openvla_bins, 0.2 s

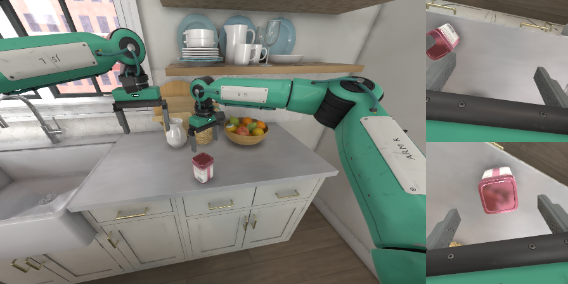R -30 3 572, 0 85 53, -70 38 -61, 109. L -204 -43 443, 0 85 53, -99 9 -14, 110. Camera 516, 0 -85 -53

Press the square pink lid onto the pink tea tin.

133 122 119 128 128 128 252 128 128 128 128 128 128 255
